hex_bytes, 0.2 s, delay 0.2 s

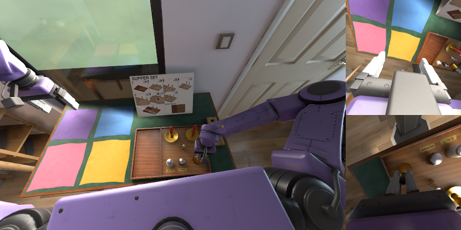R 152 656 138, -2 97 -26, -99 0 10, 17. L -437 365 264, 0 100 0, 99 0 14, 94. Base. Head -8 58. Camera 760, 0 85 53, 100 0 0

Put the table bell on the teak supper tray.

7E67FC83A800800800FFC800800800800800800000800800800800800
